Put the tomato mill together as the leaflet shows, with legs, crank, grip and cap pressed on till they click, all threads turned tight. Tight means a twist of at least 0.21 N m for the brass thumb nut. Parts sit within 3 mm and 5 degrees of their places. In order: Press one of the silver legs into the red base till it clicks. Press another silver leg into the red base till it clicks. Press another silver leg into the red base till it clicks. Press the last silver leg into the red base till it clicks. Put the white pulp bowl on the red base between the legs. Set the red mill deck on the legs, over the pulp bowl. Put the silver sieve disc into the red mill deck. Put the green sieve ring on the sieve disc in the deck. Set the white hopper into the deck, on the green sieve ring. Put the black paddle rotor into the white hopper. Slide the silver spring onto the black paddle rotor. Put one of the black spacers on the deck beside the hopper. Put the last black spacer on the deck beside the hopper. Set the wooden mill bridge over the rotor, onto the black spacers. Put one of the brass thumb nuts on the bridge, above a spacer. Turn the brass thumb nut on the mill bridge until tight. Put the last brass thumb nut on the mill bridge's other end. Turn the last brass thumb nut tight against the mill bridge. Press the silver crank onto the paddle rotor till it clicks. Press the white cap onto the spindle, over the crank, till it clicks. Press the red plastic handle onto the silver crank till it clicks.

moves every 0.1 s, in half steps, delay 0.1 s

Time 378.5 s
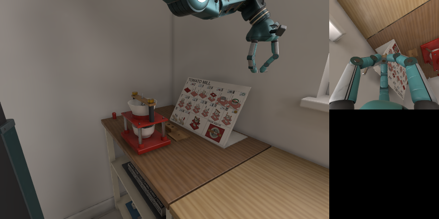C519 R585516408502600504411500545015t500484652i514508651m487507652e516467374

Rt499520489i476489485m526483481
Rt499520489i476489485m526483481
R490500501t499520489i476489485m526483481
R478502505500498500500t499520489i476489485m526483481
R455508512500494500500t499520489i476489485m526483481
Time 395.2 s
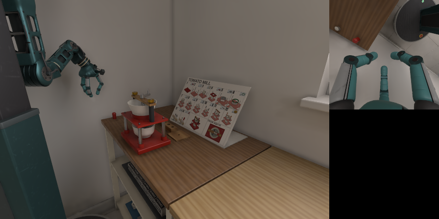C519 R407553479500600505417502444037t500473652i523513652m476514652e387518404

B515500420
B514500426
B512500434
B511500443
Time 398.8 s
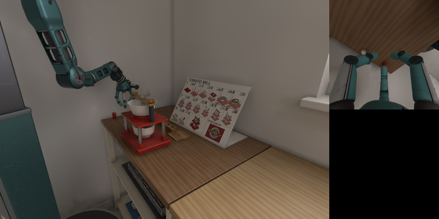C519 R438580509499600507428504431037t500473652i523513652m476514652e403525430

R501542591506464499500
R499540583504466499500
R500536571504470497500
R500530546504480497500
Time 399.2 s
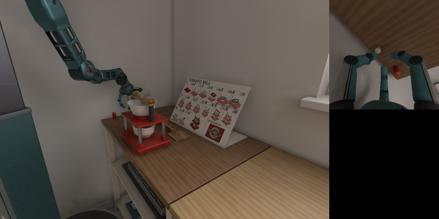C519 R438590529497600508449506414037t500473652i523513652m476514652e409518449

R501522522504490499500
R501512506
hold
hold
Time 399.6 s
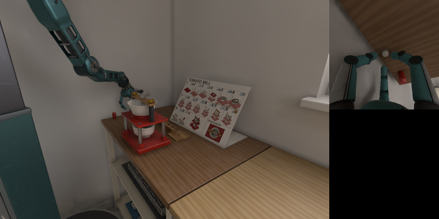C519 R438593532497599510453507412037t500473652i523513652m476514652e411516452

hold
hold
R500508500
R498518500
R498532500
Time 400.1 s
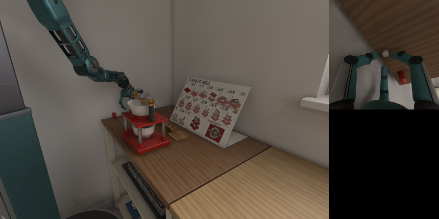C519 R438593532497599510453507412037t500473652i523513652m476514652e411516452

R498542500t500503500i498499500m502499500
R500538500t500505500i496498500m504498500
R500524502t500505500
R500512500t500505500i496498500m504498500
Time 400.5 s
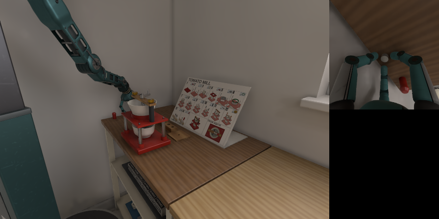C519 R438601532497599510453507412032t500477652i521512652m479512652e413512458

Rt500505500i496498500m504498500
Rt500505500m504498500
Rt500505500i497498501m504498500
Rt500505500i497498501m504498500
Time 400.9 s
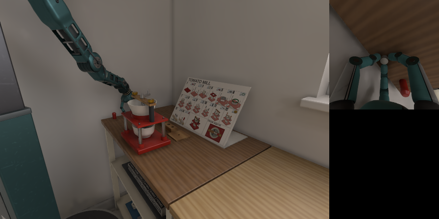C519 R438602532497599510453508412021t500483652i517510652m483510652e413512458

Rt500505500i497498500m504498500
Rt500500499i499499500m500500499
R500502500t500506496i492496496m508495495
R500496500t500513493i485491491m516491490
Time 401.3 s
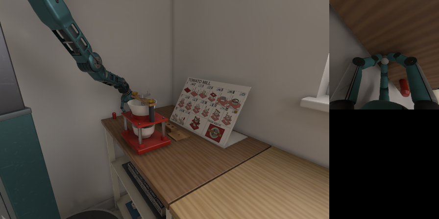C519 R438602532497599510453508412017t500485653i515509652m484509653e413512458

R500490500t500518491i479488487m522487487
R500486500t500516492
R498486498m521488488
R500490500
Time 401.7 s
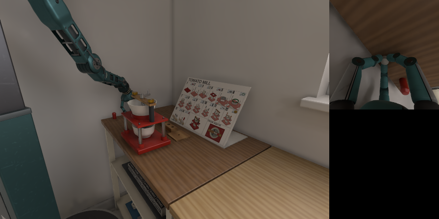C519 R438600532497599510453507412014t500487652i514508651m485508652e412513456

R500496500
hold
hold
hold
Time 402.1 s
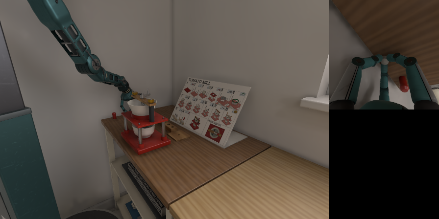C519 R438599532497599510453507412014t500487652i514508651m485508652e412514455

R500490500e500488502
R500474500e500472502
R500460500e500460502
R500458500e500456502
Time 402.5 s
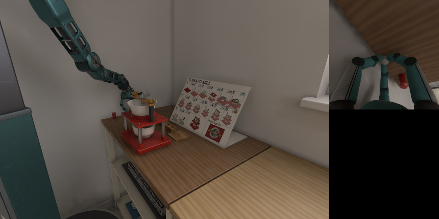C519 R438594533497599510453508412014t500487652i514508651m485508652e412509455

R500464498e500462502
R500480500e500478502
hold
hold
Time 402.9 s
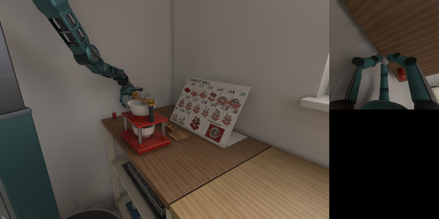C519 R438589532497599510453507412014t500487652i514508651m485508652e412503456

hold
hold
R500486498
R499468496
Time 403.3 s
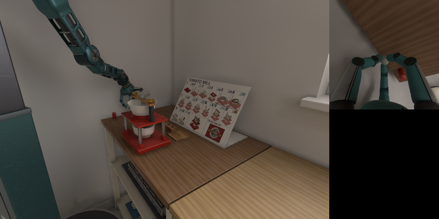C519 R438589533497599510453507412014t500487652i514508651m485508652e412504456

R500446486500504500500
R502428471498510500500
R502426445498516500500
R503430421498522500500
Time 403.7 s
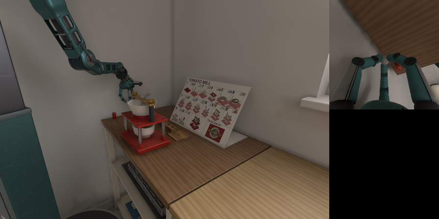C519 R438575526498599510447507415014t500487652i514508651m485508652e408510444

R503436407498526502500
R505438402498528502500
R507440402496530501500
R509442402496530501500
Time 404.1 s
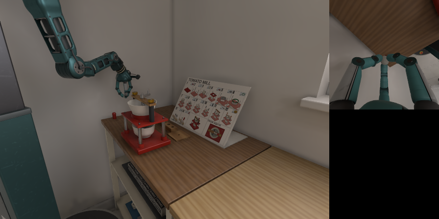C519 R439563509499599510434506425014t500487652i514508651m485508652e404515431

R513446403496530501500
R519448404496530501500
R527452405496530501500
R535454406496532501500
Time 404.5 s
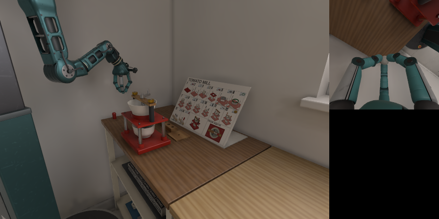C519 R443550486501600508418505444014t500487652i514508651m485508652e399517416

R544460407498532500500
R550464410498532500500
R559468413498532500500
R567472414498532498500
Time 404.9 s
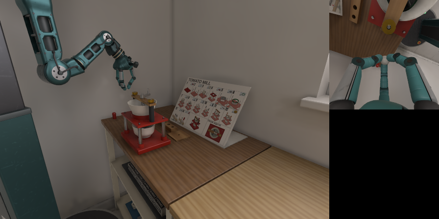C519 R452542466502600508407504464014t500487652i514508651m485508652e397518412

R575476415496532499500
R577478417496532499500
R574478421498532498500
R565482430498528498500
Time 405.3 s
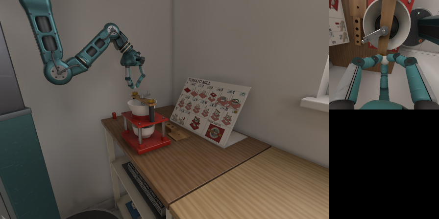C519 R467537449504600506401504487014t500487652i514508651m485508652e401517414

R546494451498520498500
R525506474
R509508491500504498500i480490488m521487487
hold
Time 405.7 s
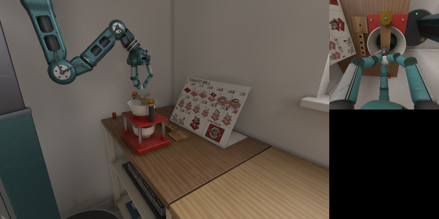C519 R474537441505600505400505496014t500487652i514508651m485508652e404517415

hold
hold
hold
R506506497i480490488
R512514496i480490488
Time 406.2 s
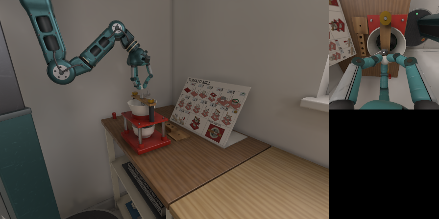C519 R474537441505600505400505497014t500487652i514508651m486508652e404517415

R508520497500500502500i480490488
R502524500i480490488
R500524500i480490488
R500520500i480490488
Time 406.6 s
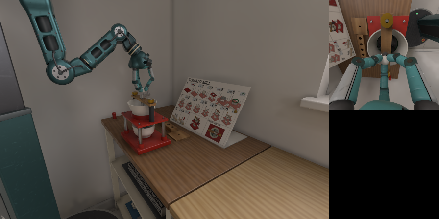C519 R475542441504600505400504497014t500487652i514508651m486508652e402517414

R500510500i480490488
Ri480490488
Ri480490488
Ri480490488
Rt500519490i476488484m525485483
Rt500529481i465481470m536479468
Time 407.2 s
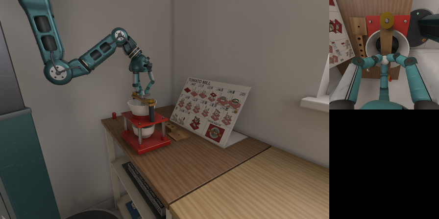C519 R475543441504600505400505497014t500487652i514508651m486508652e402517414

Rt500532477i461479464m540477462
R500506500i461479464m540476461
R498512500498500500500t499530479i463480468m538477465
R498518500498500502500t499524484i469484476m533480473
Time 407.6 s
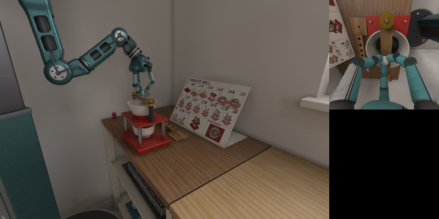C519 R475544441505600505400505497012t500488651i513507651m486508651e401517413

R498526500t499525484i467483474m534480472
R498530500499500504500t499528481i464481470m538478467
R498532500t500532477i463479467m540477463
R498534502
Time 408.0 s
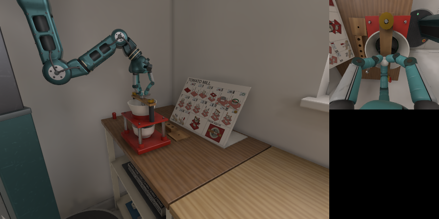C519 R475545441504600505400505497011t500488651i512507649m486508651e402517414

R498530502
R498520502t500531477i465480469
R498508502500500502500
R498498502
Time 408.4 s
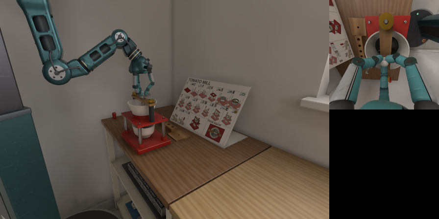C519 R475545441504600505400504497011t500489650i511506648m485508651e402517414

R500490502500500500500
R500490502i464479467
R498494502500500498500t500527482i468481474m536479471
Rt500522486i473484480m531482477
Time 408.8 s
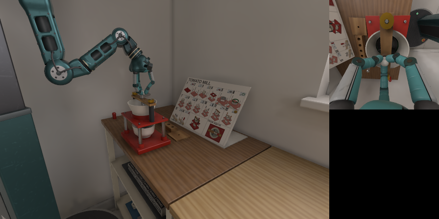C519 R475544441504600505400504497011t500489650i512507649m485508651e402517414

hold
Rt500527482i467481472m536479470
R500498500t500523486i472484479m531482477
R500496500t500524484i470483476m533481474
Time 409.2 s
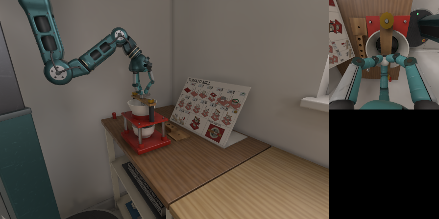C519 R475543441505600505400505497012t500489651i512507650m485509652e402517414

Rt500523485i471483477m532482475
Rt500522486i472484478m531482477
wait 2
R500498502
hold
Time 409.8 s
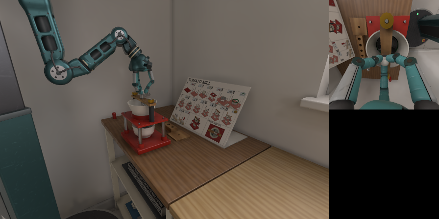C519 R475543441504600505400505497012t500488651i512507650m485509652e402517414

R500498500
hold
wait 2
R500508500
R498518500
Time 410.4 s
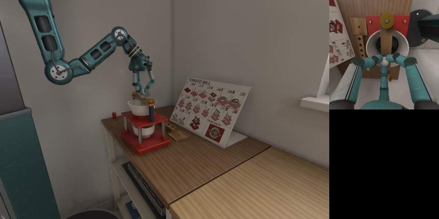C519 R475543441505600505400505497012t500488651i512507650m485509652e402517414

R498524500500500502500
R498528500499500504500i471483478m531483477
R498530502t500525483i469482474m535481472
R498536502t500529479i467481472m538478467
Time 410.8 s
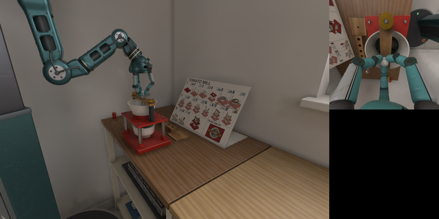C519 R475545441504600505400504497011t500488651i511507649m485509652e401517413

R498538502t500532476i465480468m540477462
R498534502t500531477i465480470
R498524502
R498510502498500502500i465480471m540477463
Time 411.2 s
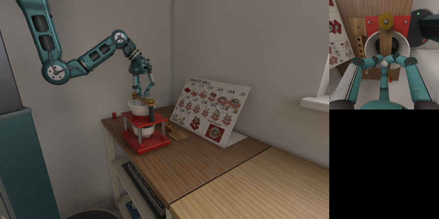C519 R475545440505600506400505497010t500489650i511506647m485509651e401517413

R499500504
R498492502
R498492502500498498500i464479468
hold
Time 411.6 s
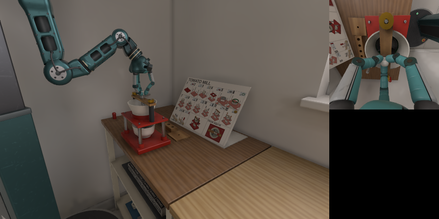C519 R475544441504600505400504497011t500489650i511507649m485509651e401518413

R498498502500500500500t500526482i468481473m536479470
Rt500525484i469482476m534480473
Rt500528481i466481471m538478468
Rt500531477i463479465m541477462
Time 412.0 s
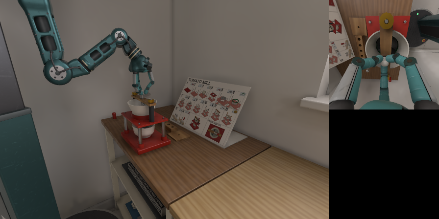C519 R475544441504600505400505496011t500489650i511507649m485509652e402517414

R500498502
R500496502
Rt500530478
hold
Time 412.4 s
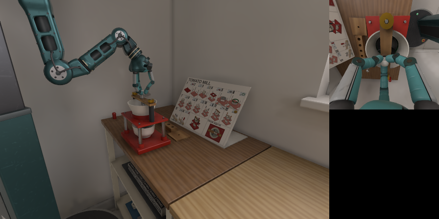C519 R475543441504600505400504496011t500489650i511506649m485509652e402517414

hold
R500498502
R500496502
hold
Rt500528480i465480468m539478466
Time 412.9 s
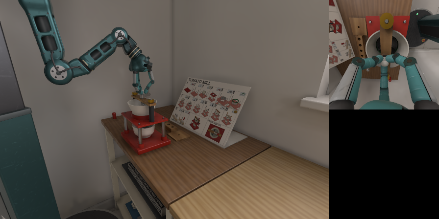C519 R475543441504600505400504496011t500489650i511506649m485509652e402517414

Rt500523486i470483476m534481474
Rt500521487i472484478m532483476
Rm532483477
hold
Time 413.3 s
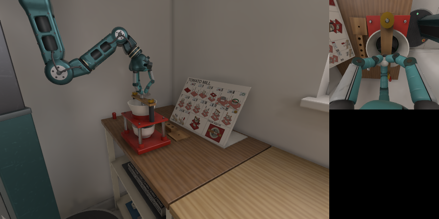C519 R475543441504600505400504496011t500489651i511506649m485509652e402517414

R500500500
R500498500
hold
R500498500
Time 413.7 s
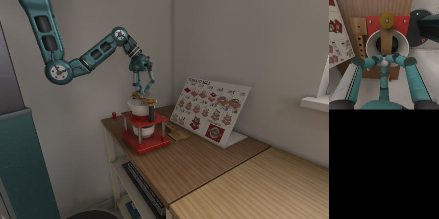C519 R475543441504600505400504496011t500489651i511506649m485509652e402517414

hold
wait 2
R500510500
R498520500
R496528499498500502500
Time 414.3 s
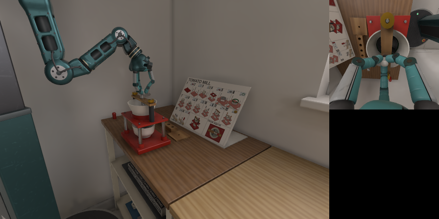C519 R476543441505600505400505497011t500489651i511506648m485509652e402517414

R496538499499500504500t500525484i469482474m535480472
R496544499499500506500t500529480i469482475m539478466
R496548501t500531477i469482476m542476461
R497544505497500506500i472484480
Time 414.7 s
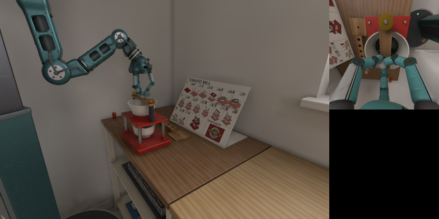C519 R475545440504600505400505497008t500488651i505503640m483510653e401517413

R497536506i474485484
R499526508497500505500
R499514508498500502500
R501502508500500500500
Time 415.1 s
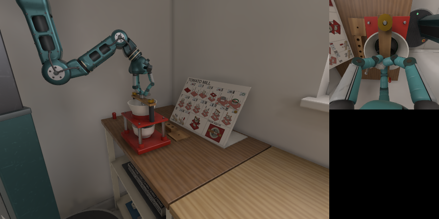C519 R475545440504600505400504497008t500488651i505503641m483510653e401517413

R501494508i473485482m543475460
R501494508i473484480
Ri472484478m543475459
Rt500530479i476486482m542476462
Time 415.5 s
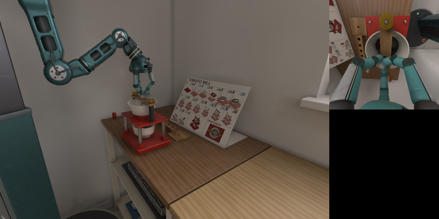C519 R476544441504600505400504496006t500489650i502501643m482511654e402517414

Rt500524485i483491488m538478469
Rt500522487i486492490m536479471
R500500498i485492490
R500500498m536478471
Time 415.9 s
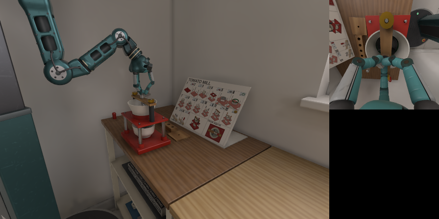C519 R475544441504600505400504496006t500489651i502501643m482511654e402517414

R500500498
hold
Ri484492489m536478471
hold
R500500500t499522486i484492488m536478471
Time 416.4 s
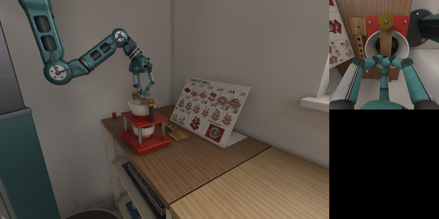C519 R475544441504600505400504497006t500489651i502501644m482511654e401517413

Rt499522486i484492488m536477471
R500498502t499522486i484492488m536477471
R500496502t499521486i484492488m536477470
Rt499521487i484492488m536477471
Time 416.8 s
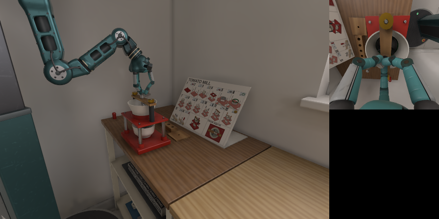C519 R475544441504600505400504497006t500489651i502501643m482511654e402517414

Rt499521487i483492488m536477471
Rt499521487i483492488m536477471
Rt499521487i483493488m536477471
Rt499521487i483493488m536477471
Rt499521487i483493488m536476471
Rt499521487i483493488m536476471
Rt499521487i483493487m536476470
Rt499521487i483493487m536476470
Rt498521487i483493488m536476470
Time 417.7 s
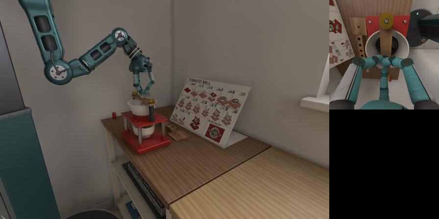C519 R475544441504600505400504497006t500489651i502501643m482511654e402517414

Rt498521487i483493488m536476470
Rt498521488i483493488m536476470
Rt498521488i483493488m536475470
R500498502t498521487i483493488m536475469
Rt498521487i483493488m536475469
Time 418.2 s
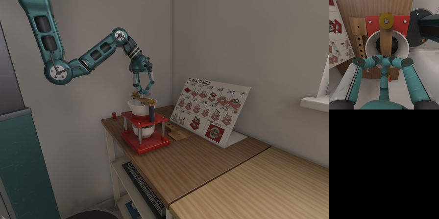C519 R475544441504600505400504497006t500489651i502501643m482511654e402517414

R500498500t498521487i483493488m536475469
Rt498521487i483493488m536475469
Rt498521487i483494488m536475469
Rt498520488i483494488m536475469
R500498500t498520487i483494488m536475468
R500496500t498520487i483494488m537474468
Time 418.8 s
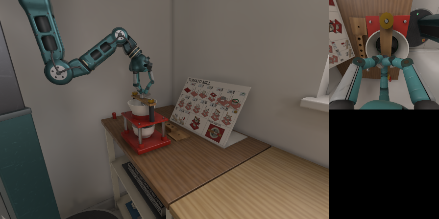C519 R475543441504600505400504497006t500489651i502501643m482511654e402517414

Rt498520487i483494488m537474468
Rt498520488i483494488m537474468
Rt498520488i483494488m537474468
Rt498520488i483494488m537474468
Rt498520488i483494488m537474467
R500498500t498520488i483494488m537474467
Rt498520488i483494488m537474467
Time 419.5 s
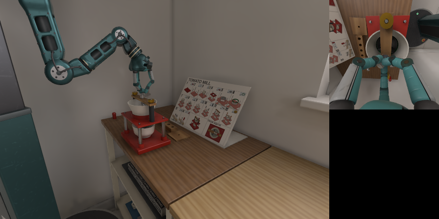C519 R475543441504600505400504497006t500489651i502501643m482511654e402517414

R500498500t498520488i483494488m537474467
Rt498520488i484494488m537473467
Rt498520488i484495488m537473466
Rt498520488i484495488m537473466
R500498500t498520488i484495488m537473466
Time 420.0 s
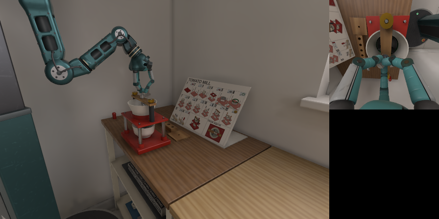C519 R475542441504600505400504497007t500489651i502501643m482511654e402517414

R500486500t498520488i484495489m537473466
R500474502t498520488i484495489m537473466
R501460508t498520488i484495489m537473466
R501456518t497519489i484495489m538473466
